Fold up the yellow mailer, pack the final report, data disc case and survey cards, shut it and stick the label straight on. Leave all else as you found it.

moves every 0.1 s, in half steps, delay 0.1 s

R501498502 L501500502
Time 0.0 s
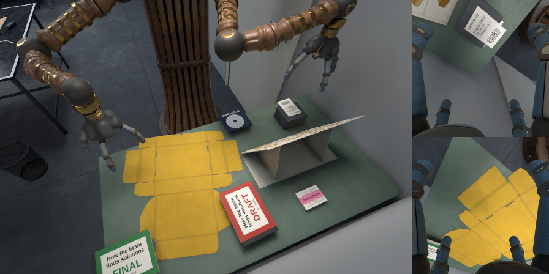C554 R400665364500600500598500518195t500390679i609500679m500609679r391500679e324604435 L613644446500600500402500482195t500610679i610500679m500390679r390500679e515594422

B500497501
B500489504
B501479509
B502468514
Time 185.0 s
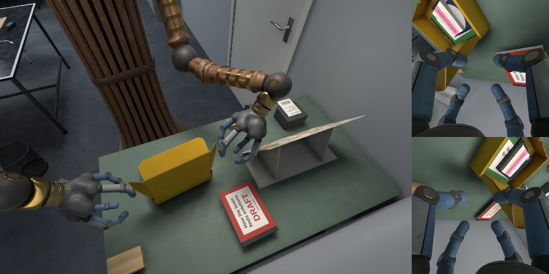C554 R425657304556580519578440520069t500455679i545500679m500545679r455500679e299574345 L515657349452581466563559551069t500544679i545500679m500456678r455500679e471618440

hold
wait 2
R503496502
hold
hold
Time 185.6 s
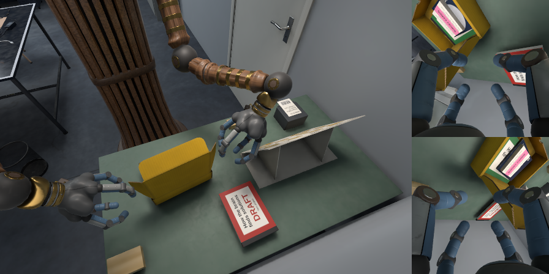C554 R425657304556580519578441521069t500455679i545500679m500545679r455500679e299573344 L515657349452581466563559551069t500544679i545500679m500456678r455500679e471618440

R522498510 L478498494
R545498519 L455498486500498500500
R552498525 L449500480
R545498526e533500487 L455500481
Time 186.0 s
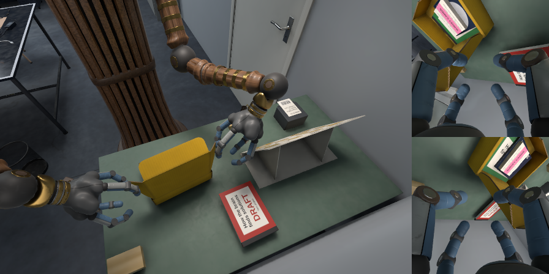C554 R429657305556580519578441521069t500455679i544500679m500545679r455500679e302574343 L511657347452581466563559551069t500544679i544501679m500456678r455500679e469619441

R536498525498502499500 L462498485497500501500
R523500525497502498500 L469500498494500499500
R500502539490500494500 L470502524490500494500i501497501
R479508557483500493500 L466508552485498494500i502496501
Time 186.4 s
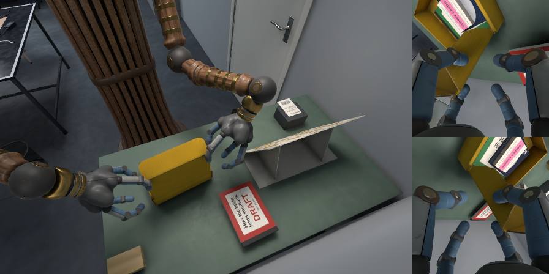C554 R437657310557580518578441521069t500455679i544498678m500545679r455500679e306574342 L503657344453581465563559550069t500544679i543503678m500456678r455500679e465621443

R466518571481502489500i503503501e436522544 L464520567480498491500i503495502
R465526572477500487500i504504501 L464528571476500489500i504494502
R472534565477500487500i505504502 L469536563475500490500
R479544553479500488500 L477544549477500491500i505495502
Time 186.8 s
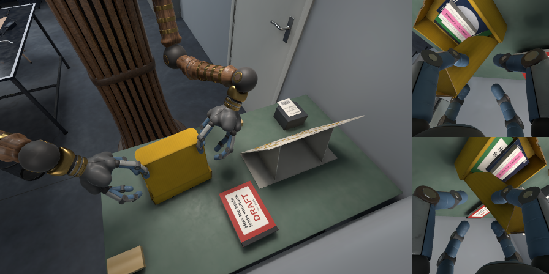C554 R431660322562578507573439530069t500455679i542498678m500545679r455500679e292578351 L495660355459579454568560543069t500544679i542502678m500456678r455500679e457629464

R483552541478500490500i506504502 L482552540477500491500i505496501
R486554536476500489500i506504502 L485556535475500490500i505497501
R490548529481502489500i506503502 L489552528480500491500
R494540522486502492500 L491542520483498493500i504498501m501500501
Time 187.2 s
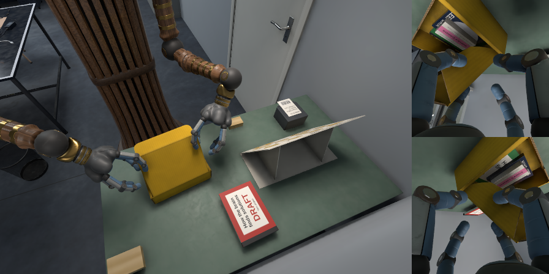C554 R427671331569572494568439541069t500455679i544501679m500545679r455500679e284589366 L491670364465573441572561532070t500544679i545499679m499455679r455500679e452633486

R494534515489500496500 L494534515487498495500m502500501
R497528510490500497500 L496526511491500495500i503499501
R499516506 L499516506i502499501m502501500
Ri502501500 L498506503
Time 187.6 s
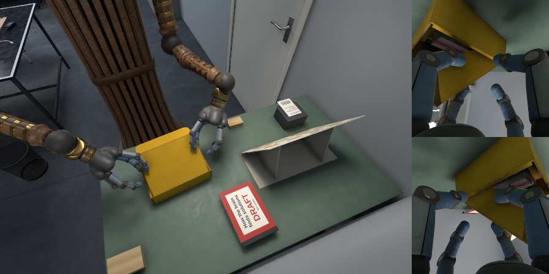C554 R426678334572568488565439546070t500455679i546501680m500545679r455500679e282596374 L490678367468568434575560526071t500544679i547499679m500454680r455500679e450633496

Li501499500m501502499
hold
Ri501501500 Li500499500
Ri500501500 Li500499500m501502499
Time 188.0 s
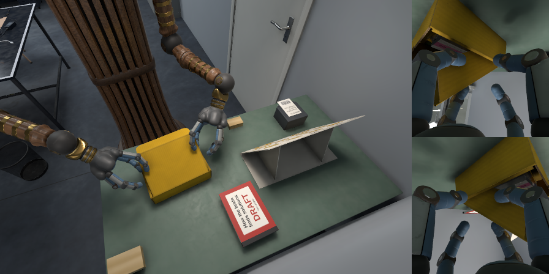C554 R426678334572568487565440546070t500455679i547500679m500545679r455500679e282596375 L490678367468568434575560526071t500544679i546499679m500454679r455500679e449633497

Li500499500
Li499500500
R500496500t500497500i503501500m500503500r497500500 L501500498499502497500m502503499
R492486493t500491500i509501500m500509500r491500500 L503498490505512491500
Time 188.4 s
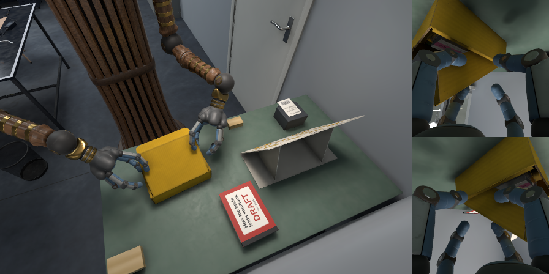C554 R426678334572568487565440546070t500455679i547500679m500545679r455500679e282596375 L490678367468568434575560526070t500544679i546500679m500454679r455500679e449633497

R485472487t500486500i517502500m500514500r486500500 L507498481509524484500
R473454487t500486500i518502500m500514500r486500500 L509498477511526481500m502503500
R465440496502504501500i509500500 L510498478511526481500
R466432515503518506500i502499500 L511498481511524481500i499499500
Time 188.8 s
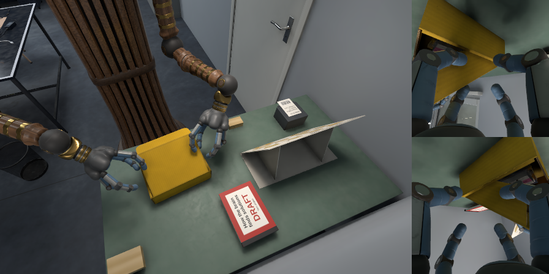C554 R422673332572568487565440546095t500442679i561501679m500557679r443500679e278592373 L491678364466574442584552518069t500544679i546500679m500455678r455500679e451633487

R476432534504532514500i498499500 L510498483511524481500
R491440548503542518500m500501500 L509498484511524481500m502501500
R503454550503546518500 L510498483512524479500
R511464550505548519500 L510500478514524480500
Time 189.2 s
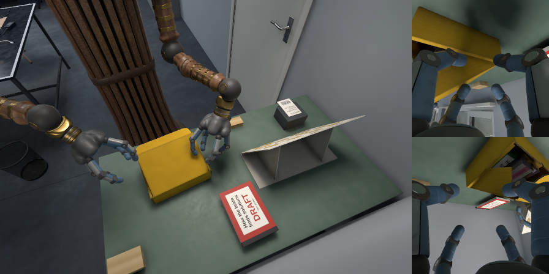C554 R416659337562574475578445530103t500438679i563500679m500561679r439500679e275601389 L493678360467583455592539505068t500544679i545499679m499456679r455500679e453632474

R512466548504548521500e583570532 L509502477514524480500m503500500
R517466551504548521500e595558507 L506502478512524479500m503500500
R525470556505548519500e619562511 L505500480509524480500
R546480561504540516500e638566529 L502498489507514488500
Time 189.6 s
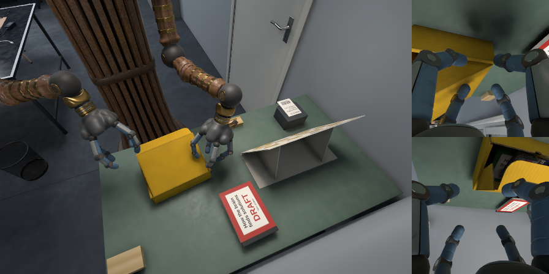C554 R417652346540583460590456498104t500438679i562500679m500561679r439500679e290615398 L495679355473591468596525490068t500544679i545499679m499456678r455500679e455629462

R569492565502528513500e646562543 L500500500503504495500m503499501
R586504563501516510500e639550552
R595514559e625540563
R595522552e606530568 L499500502
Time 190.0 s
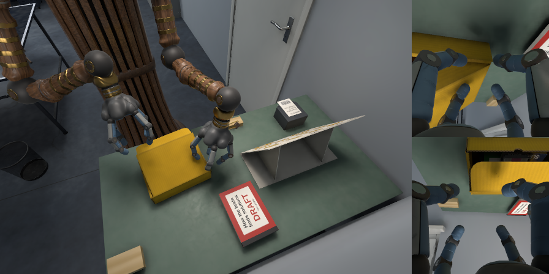C554 R430650358523587455590464477104t500438679i562500679m500561679r439500679e318627406 L495679353476593473597520485068t500544679i545499679m500456679r455500679e455628459

R585528544498500499500e587522569 Lm503498500
R557538528
R528548511
R511552497 L496500502
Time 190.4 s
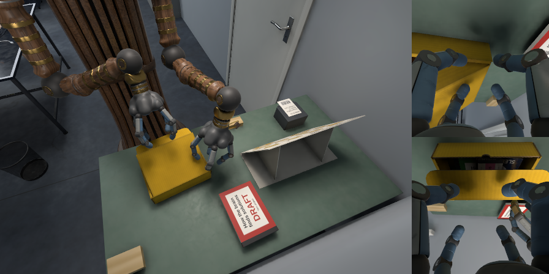C554 R447656367521587455591465476104t500438679i562500679m500561679r439500679e337632419 L495679353476593473597521485069t500544679i545499679m500456679r455500679e455628459

R506554490 L496502502
R507552483 L496504502
R510550478i500499500e507502511 L497504505m503498501
R512544475 L496504507
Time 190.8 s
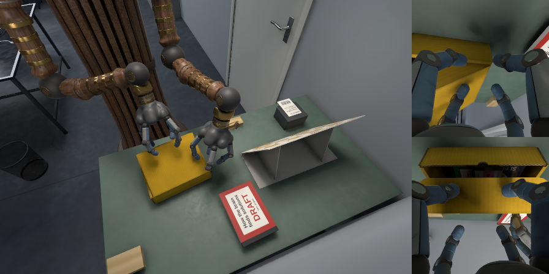C554 R449668364522587455590465476104t500438679i562501679m500561679r439500679e335632417 L495679354476593473597520485069t500544679i545499679m501456678r455500679e455628459

R512538475 L496506507
R506534485 L496510507
R499532497 L495514509
R494526506i499501500 L494516510
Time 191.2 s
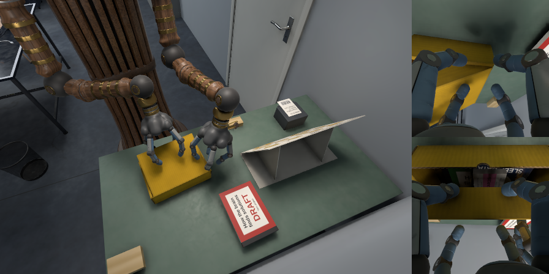C554 R452676360522587455591465476104t500438679i562499679m500561679r439500679e338632420 L495681355476593473597520485069t500544679i545499679m500456679r455500679e455629461

R492520514 L494518510m503497501
R493512512t500501500i498502500 L495514509
hold
Rt500502499 Lm506496502
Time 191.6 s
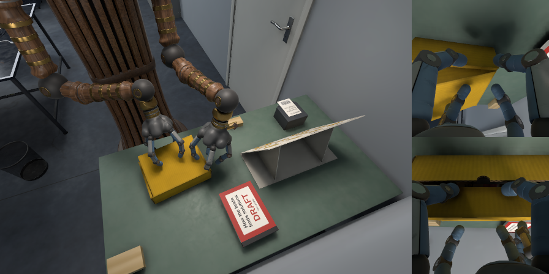C554 R451681362522587455590465476105t500437679i563499679m500561679r439500679e334632416 L494683356475593473597521485068t500544679i545499679m498457678r455500679e455629463

Ri498502499 Lm506495502
R497496501 Lt500498500i498501500m505497502r502500500
R491490516505500503500 L495506504t500495500i495501500m503505501r505500500
R482482531512500507500t500502500i497502500 L494506506i495500500m503508501
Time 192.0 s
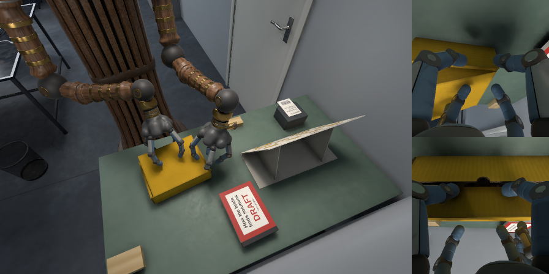C554 R451681362522587455591465476104t500438678i562500679m500561679r439500679e334632416 L494683356475593473597521485067t500543679i544500679m498457678r456500679e455629462

R478488543517500507500 L496506507t500495500i494500500m502504501r505500500
R478500543517500507500t500500501i499501500e500500507 L500506504t500495500i494500500m502505500r505500500
R484514532512500507500i501499500e499500506 L500506504t500495500m503505500r505500500
R491526520t500499500e496500500 Lt500498499i496500498m503506498r504500499
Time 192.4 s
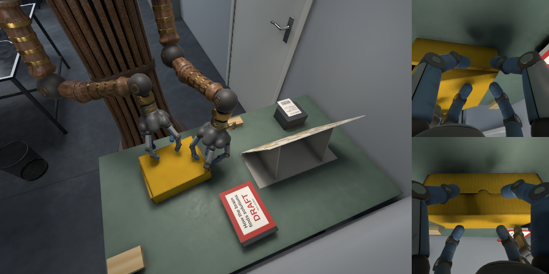C554 R446680370518592465592472473103t500439679i560501679m500561679r439500679e333631416 L493684357475593473596521485057t500537679i537500679m497460679r462500679e455630463

R493532512e491500495 L502492504t500495498i492500497m504512497r508500497
R495530509e491500495 L505472503t500494498i491500497m503512496r509500497
R496528507i501500500m501500500e495498497 L510450510499492502500
R496526507e496498500 L515440518499484506500t500503502i504500502m500495502r496500502
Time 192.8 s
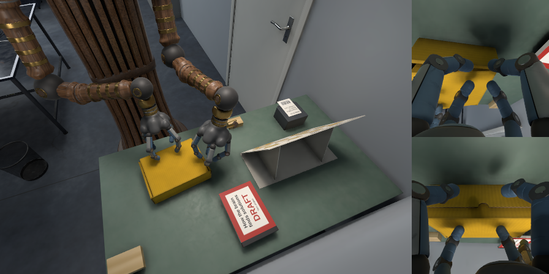C554 R445687372516593466592473472104t500438679i561500679m499562679r438500679e332631414 L494681358476593473597521485039t500531677i529500676m500472676r471500676e454630464

R497520505e497500501 L518448529497474512500t500505502i507500503
R498518503m502499500e499502502 L519462534497462517500
R498514503r501499500e501502503 L517474538498456520500
R498510503e502500504 L518478536497456521500
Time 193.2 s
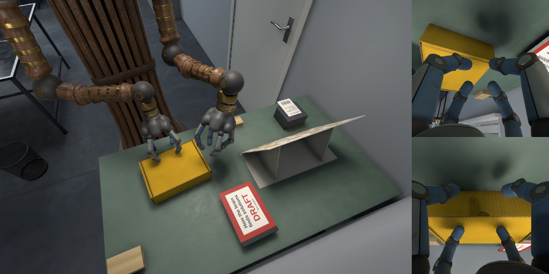C554 R445691373516593466592473472105t500438679i562500679m499563679r438501679e331631414 L498671364475590465595530508049t500535679i534500679m500466679r466500678e455631468

R499498502e502500504 L517482538497458521500
R499484502m503498500e506502506 L516482537498458520500
R499460502e508502507 L516480537498458520500
R498440499500498500500m500499500e509502508 L516480537497456521500
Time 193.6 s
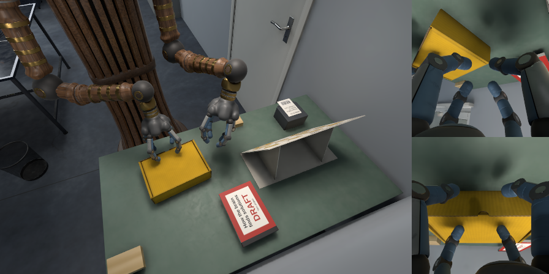C554 R445689373516593466592474472104t500438679i562500679m501562679r438500679e331631414 L502666371474586455582544537050t500535679i535500679m500465679r466500679e454632477

R491434488501488503500m499500500e503500502 L514480536495456520500
R480434470503476506500e500498493 L514480536496458519500
R474452457504464509500e493496480 L516480537496458519500
R471478451506458510500e486494471 L514480536498458520500
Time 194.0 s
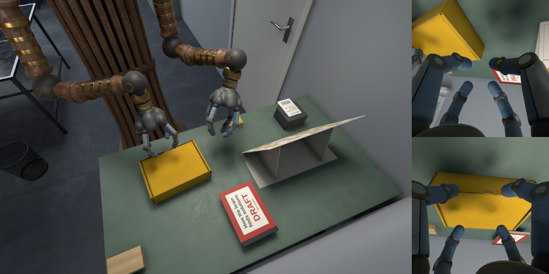C554 R443675369518594470596477484103t500438679i562500679m501561679r438500679e331631413 L506662379479581445558556559050t500535679i535500679m500465679r466500679e452633488

R468492447505456512500e484490463 L514480536498458520500
R468494447505456512500e484486456 L514480536496456519500
R467494449506456510500e482482448 L514480536495456520500
R467494449506456510500e480478438 L514480536495458520500
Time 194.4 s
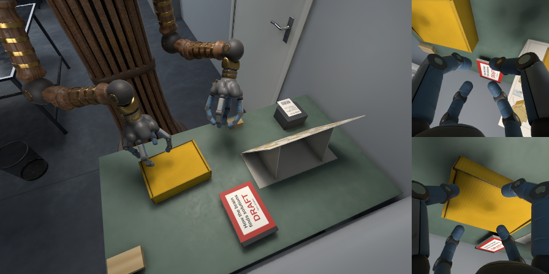C554 R436674358518596480598486517103t500438679i562500679m500561679r439500679e327628405 L510658386487577438527563572050t500535679i535500679m500465679r466500679e449633499

R470492448503456511500e481472429 L514480536498458520500
R470492448503456511500e481466425 L514480536498458520500
R470494448506454510500e481462425 L513480533496458519500e488494541
R470494448506456510500 L512482535497458517500
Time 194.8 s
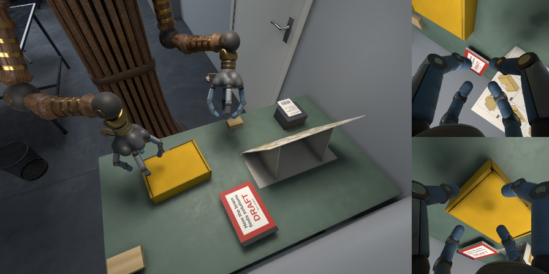C554 R430672347515598489587493548103t500438679i562500679m500561679r439500679e323622390 L514653393496574433493566574050t500535679i535500679m500465679r466500679e445632509

R470492448506456510500 L512484532498464515500
R470492448506456510500 L511486525497472512500
R470492448506456510500 L504492514498484508500
R471494451505456512500 L501496505
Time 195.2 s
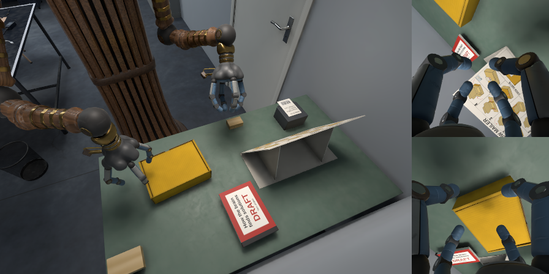C554 R423671335509600497566496575103t500438679i562500679m500561679r439500679e320613374 L517650399505573432468565568050t500535679i535500679m500465679r466500679e442631516

R472494452503458511500 L501498503500498500500
R475492456504462509500
R477492464505468507500
R481494473503474506500
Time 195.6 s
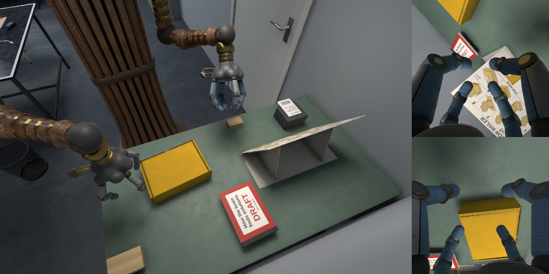C554 R417670325501600502541498591103t500438679i562500679m500561679r439500679e319603361 L517650399506573432466565568050t500535679i535500679m500465679r466500679e442630516

R488498484501486503500
hold
hold
hold
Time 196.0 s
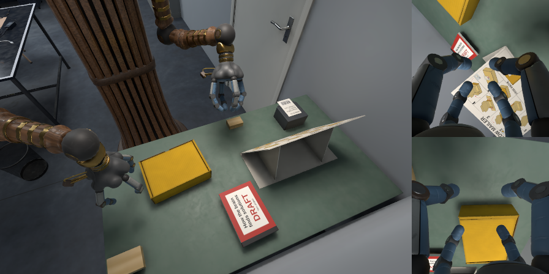C554 R415670322499600504532497595103t500438679i562500679m500561679r439500679e319599357 L517650399506573432466565568050t500535679i535500679m500465679r466500679e442630516

R499498502499500502500
Rt500501500i499500500m500498500r502500500
Rt500507500i493500500m500493500r507500500 L514504515499496502500
Rt500512500i488500500m500488500r512500500 L532510532497492505500
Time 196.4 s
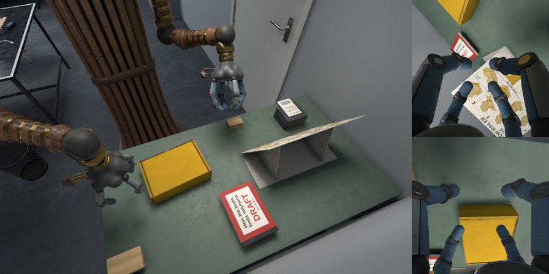C554 R415670322498600503532497595102t500439679i561500679m500561679r439500679e319599357 L517650399506573432466565568050t500535679i535500679m500465679r466500679e442630516

Rt500512500i488500500m500488500r512500500 L547514550496488507500
Rt500512500i488500500m500488500r512500500 L559516562495484509500
Rt500512500i489500500m500488500r512500500 L567518568495482509500
Rt500512500i489500500m500488500r512500500 L571522569495482509500
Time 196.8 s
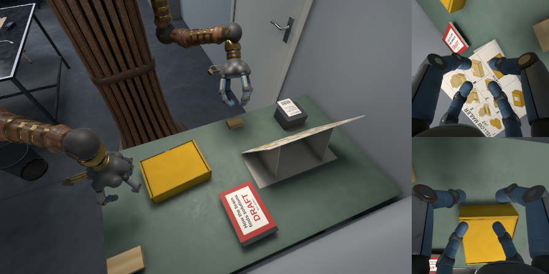C554 R415670322498600503532498595073t500454679i547500679m500547679r453500679e319599357 L529653411509572431455565562050t500535679i535500679m500465679r466500679e440630517

Rt500512500i488500500m500487500r512500500 L569522568495482509500
Rt500512500i488500500m500487500r513500500 L569520568495480509500
Rt500512500i488500500m500487500r513500500 L569518569496480507500
Rt500511500i488500500m500488500r513500500 L569520569497480510500
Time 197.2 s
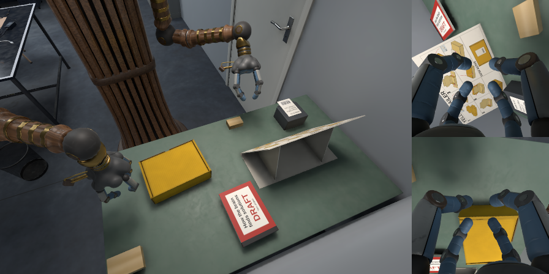C554 R415670322498600503532498595043t500469679i534500679m500532679r468500679e319599357 L544658425514570429443564552050t500535679i535500679m500465679r466500679e440631515

Rt500505500i490500500m500493499r506500499 L569520568497480510500
Rt500504500i494500500m500495499r505500499 L569520568495480509500
Rt500502499i498500498m500496498r504500498 L569520569496480507500
Rt500505498i494500497m500492497r508500497 L569518569498480508500
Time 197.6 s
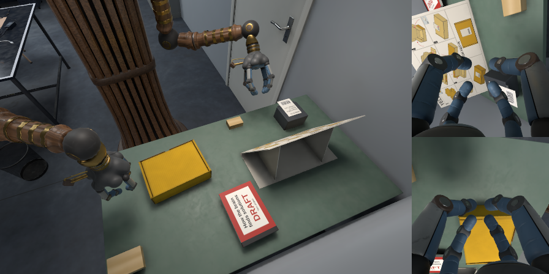C554 R415670322498600503532498595026t500478679i523500679m500523679r477500679e319599357 L560663440519568429432561540050t500535679i535500679m500465679r466500679e445632507

Rt500501500i499500500m499500500r501500500 L569518568497482510500
Rt500499501 L569520568497482510500
Rm500503502 L569524565495480509500
L571528561496480507500
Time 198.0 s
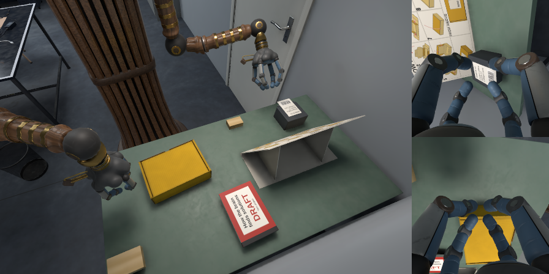C554 R415670322498600503532498595022t500479679i522500678m500521678r480500678e319599357 L575667455523567429423557528050t500535679i535500679m500465679r466500679e455633494

L568542546491482504500
L561558526486486501500
L543568502483490497500
L525566480482494494500
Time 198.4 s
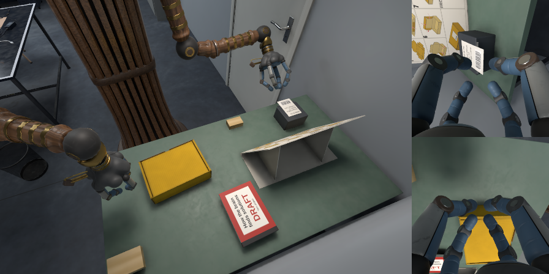C554 R415670322498600503532498595024t500478679i522500679m500522679r479500678e319599357 L590678463529560425419557513050t500535679i535500679m500465679r465500679e470630481

L513554473485498494500e520494486
L509538477490498494500e517494487
L503522488495498497500
L499508495
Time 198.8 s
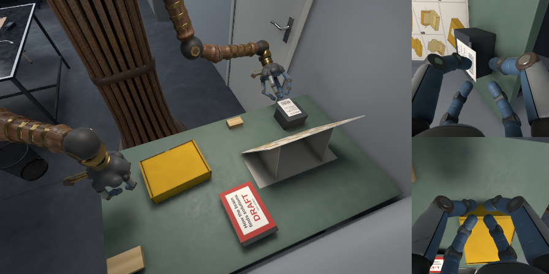C554 R415670322498600503532498595024t500478679i522500679m500522679r479500678e319599357 L593689457533550420421561506050t500535679i535500679m500465679r465500679e476629478

L497500501
hold
hold
hold
R497500501
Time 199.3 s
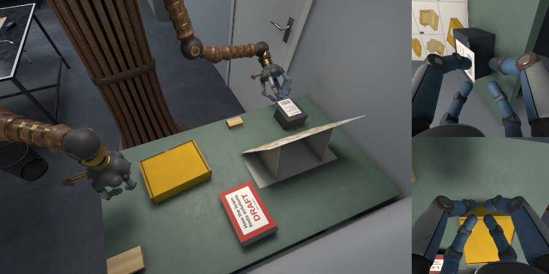C554 R415670322498600503532498595024t500478679i522500679m500522679r479500678e319599357 L593689457533550420421561505050t500535679i535500679m500465679r465500679e476629478

R496500500
hold
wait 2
L506498485500504500500t500496500i495500500m500504500r504500500
L512498470500508500500t500495500m500505500
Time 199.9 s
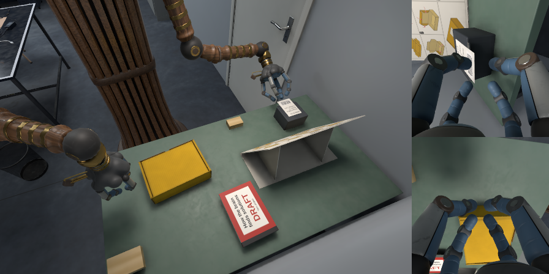C554 R415670322498600503532498595024t500478679i522500679m500522679r479500678e319599357 L593689457533550420421561506050t500535679i535500679m500465679r465500679e475629478

L515498462t500495500i494500500r505500500
L513498466t500495500i494500500m500505500r505500500
L507496476t500495500i494500500m500505500r505500500
R496498502 L503496488t500495500i494500500m500505500r505500500
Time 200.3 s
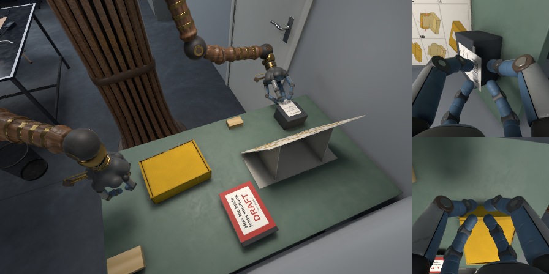C554 R415670322498600503532498595024t500478679i522500679m500522679r479500678e319599357 L596689450530550419421561508039t500529679i529500679m500470679r470500679e480627475

Lt500495500i494500500m500505500r505500500
Lt500495500i494500500m500505500r505500500
Lt500495500i494500499m500505500r505500500
Lt500495500i494500499m500505500r505500500
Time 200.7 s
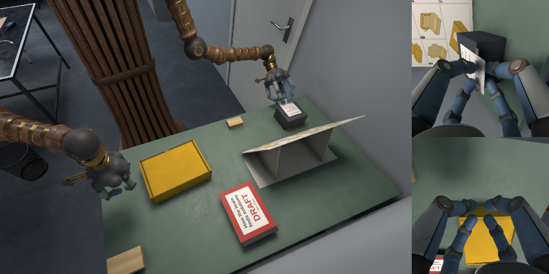C554 R415670322498600503532498595024t500478679i522500679m500522679r479500678e319599357 L597689448530550419421561508027t500523679i522500680m500476679r476500679e480627474

Lt500495500i494500500m500506500r505500500
Lt500495500i495500500m500506500r505500500
Lt500495500i500500499m500506500r506500500
Lt500500499i501500499m500506500r506500500
